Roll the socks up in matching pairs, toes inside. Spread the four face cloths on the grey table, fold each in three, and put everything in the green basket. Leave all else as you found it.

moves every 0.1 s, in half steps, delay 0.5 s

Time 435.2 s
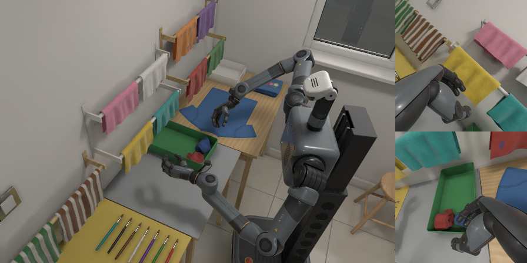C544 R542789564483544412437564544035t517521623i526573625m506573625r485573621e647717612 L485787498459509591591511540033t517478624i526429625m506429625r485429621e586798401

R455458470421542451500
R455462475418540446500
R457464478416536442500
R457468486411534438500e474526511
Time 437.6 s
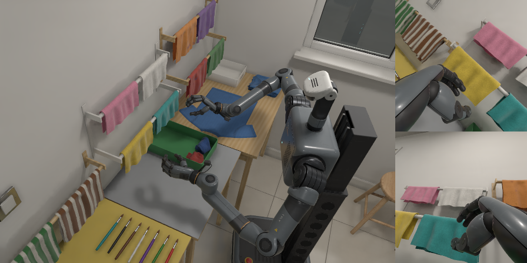C544 R507775575410528467460417539035t517521623i526573625m506573625r485573621e634751618 L485787498459509591591511540033t517478624i526429625m506429625r485429621e586798401

R514520529453514495500e516514495
R514518524460512495500e516512495
R514514520467510496500
R512510516476508498500
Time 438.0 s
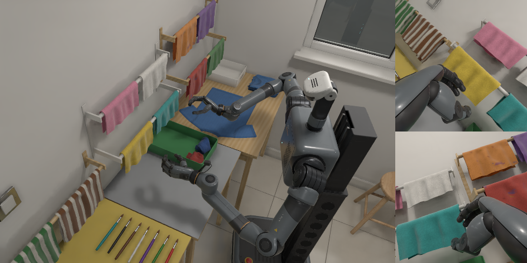C544 R510781585408518464460456581035t517521623i526573625m506573625r485573621e639755617 L485786498459509591591511540033t517478624i526429625m506429625r485429621e586798401

R509506511483506498500
R506506506490504499500
hold
hold
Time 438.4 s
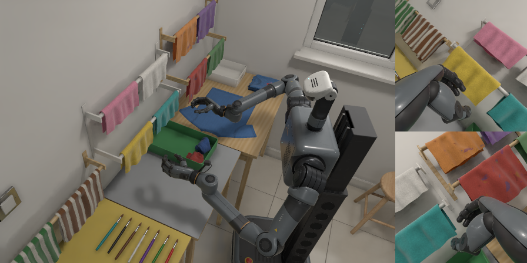C544 R513784590406512468466481592035t517521623i526573625m506573625r485573621e643758616 L485786498459509591591511540033t517478624i526429625m506429625r485429621e586798401

R500500500500500500500
R496500500
R482504501
R469506499
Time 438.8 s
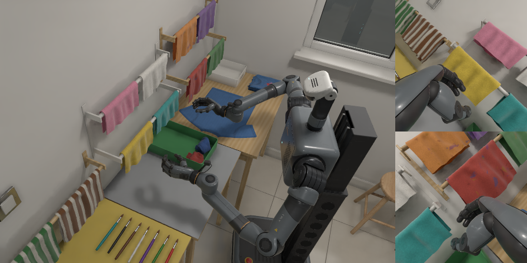C544 R514785592405509470469490594035t517521623i526573625m506573625r485573621e644758616 L485787498459509591591511540033t517478624i526429625m506429625r485429621e586798401

R470506496
R485504497
hold
hold
hold
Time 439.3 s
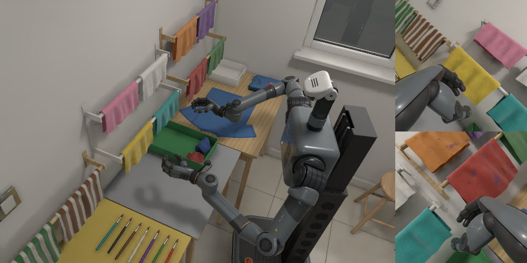C544 R511786592405509470469490594035t517521623i526573625m506573625r485573621e641761615 L485786498459509591591511540033t517478624i526429625m506429625r485429621e586798401

hold
hold
R498496497501498502500
R496490493501494506500
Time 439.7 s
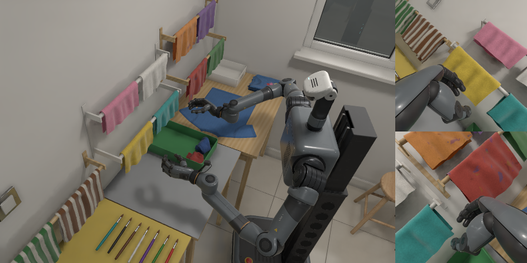C544 R509786591405509470469490594035t517521623i526573625m506573625r485573621e640763615 L485786498459509591591511540033t517478624i526429625m506429625r485429621e586798401

R495484491501490509500
R495480487502488511500
R493478481504484514500e500502500
R495476475502480515500
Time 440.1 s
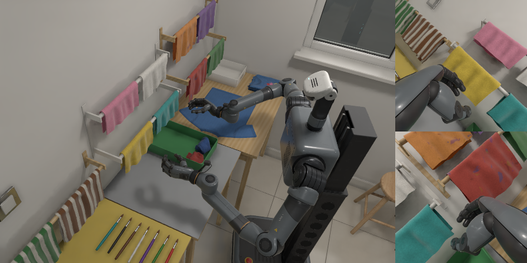C544 R509786591405509469468489594035t517521623i526573625m506573625r485573621e640763615 L485787498459509591591511540033t517478624i526429625m506429625r485429621e586798401

R495474471504476514500e502502499
R496474465506472515500e502504499
R499478462507470512500e502504499
R503482457508468509500e503506498
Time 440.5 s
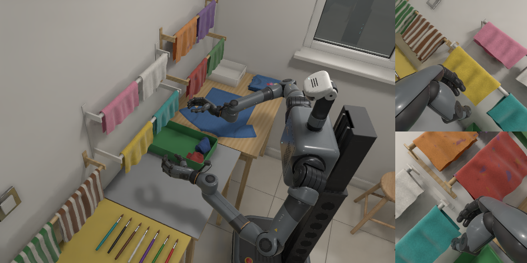C544 R507781587409500459459484590035t517521623i526573625m506573625r485573621e640764615 L485787498459509591591511540033t517478624i526429625m506429625r485429621e586798401

R503488454510466506500e503506498
R507496452512464500500e501508497
R510504453514464496500
R509514456517466490500e502508496
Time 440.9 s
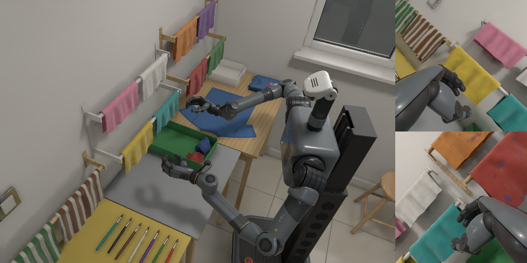C544 R507776580419495442445476580035t517521623i526573625m506573625r485573621e640764615 L485787498459509591591511540033t517478624i526429625m506429625r485429621e586798401

R509522460520470484500e501506497
R511530468523476480500e501506497
R511538475524482477500e503506498
R508542486525490476500e501508497
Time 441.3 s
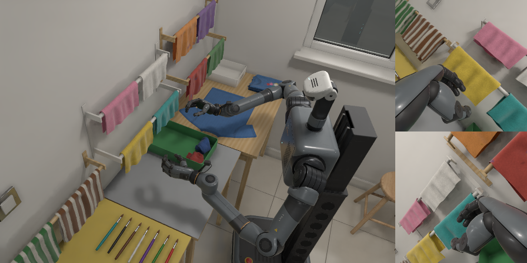C544 R509775568437500422426469560035t517521623i526573625m506573625r485573621e640766614 L485787498459509591591511540033t517478624i526429625m506429625r485429621e586798401

R505544497529496474500e501506497
R502544508529504474500e499504498
R498540517528512477500e499504498
R495534528528518481500e501506497
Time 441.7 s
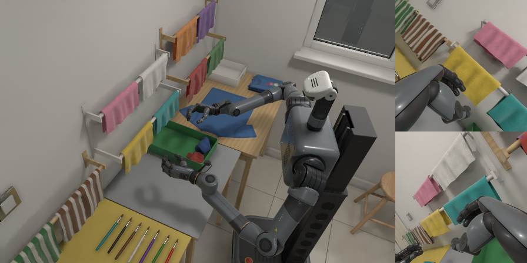C544 R512783561454522414412473540035t517521623i526573625m506573625r485573621e641768613 L485787498459509591591511540033t517478624i526429625m506429625r485429621e586798401

R495526535528522484500e502508496
R494518541525528488500e502508496
R493508543525530495500e501508497
R492498546523532500500e501508497
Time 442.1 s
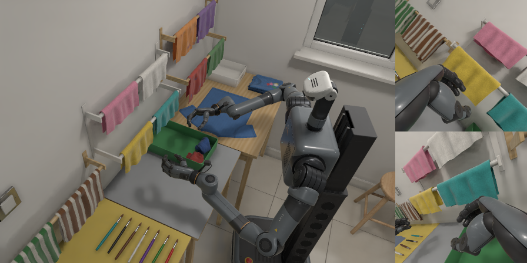C544 R512793562459549423409483537035t517521623i526573625m506573625r485573621e641769613 L485786498459509591591511540033t517478624i526429625m506429625r485429621e586798401

R494490545519532505500e500508496
R494484541517530509500e501506497
R496480537515528510500e501506497
R498474533512526514500e501506497
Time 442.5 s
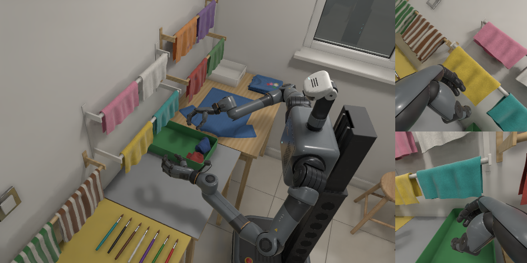C544 R510798572451566443416482552035t517521623i526573625m506573625r485573621e641770612 L485787498459509591591511540033t517478624i526429625m506429625r485429621e586798401

R500474528511522515500e501506497
R501476522509520516500e501506497
R501476518508516514500e499504498
R503480512506512510500e499504498
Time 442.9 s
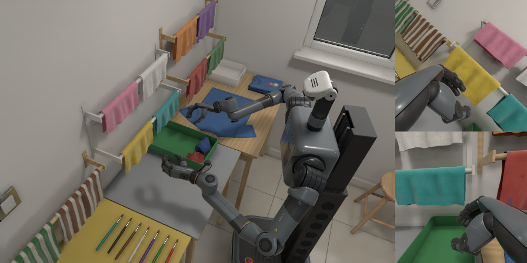C544 R509794583435569468434469568035t517521623i526573625m506573625r485573621e641771612 L485786498459509591591511540033t517478624i526429625m506429625r485429621e586798401

R502484508503510510500e499504498
R501490506502506508500e499502498
R499494503
R500498500
